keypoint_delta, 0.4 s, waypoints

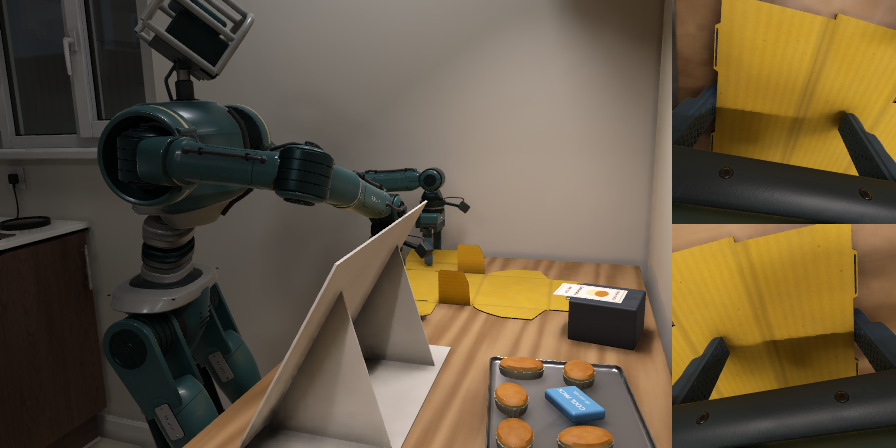R 94 413 1172, 2 100 3, -35 4 -93, 109. L 250 412 1577, 0 100 -5, -35 -4 -94, 109. Base. Camera 431, -1 20 98, 100 4 0

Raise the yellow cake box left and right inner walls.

R500463501509481521513511532 L501463498490483480488512468
